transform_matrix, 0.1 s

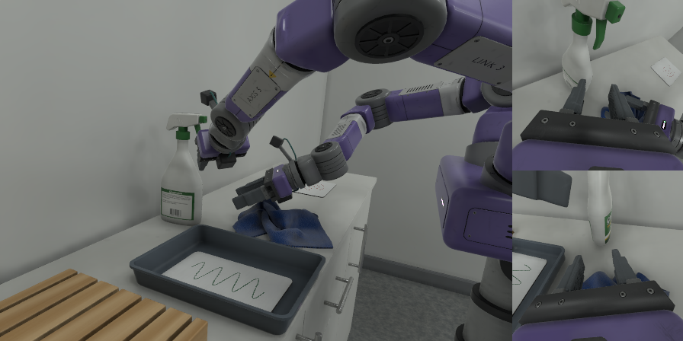R 566 50 83, 83 27 -48, 35 -93 8, 52. L 609 110 173, 57 -61 -55, -68 -73 12, 43. Camera 214 767 338, 39 -89 -23, -91 -42 7
right matrix: 0.429 0.350 0.833 0.566 0.234 -0.934 0.271 0.050 0.873 0.079 -0.482 0.083; gripper: 0.052
left matrix: 0.472 -0.675 0.566 0.609 -0.304 -0.728 -0.615 0.110 0.827 0.118 -0.549 0.173; gripper: 0.043

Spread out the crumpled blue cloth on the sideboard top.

right matrix: 0.458 0.475 0.751 0.538 0.343 -0.874 0.344 0.038 0.820 0.100 -0.563 0.082
left matrix: 0.572 -0.565 0.595 0.589 -0.274 -0.815 -0.510 0.100 0.773 0.129 -0.621 0.157
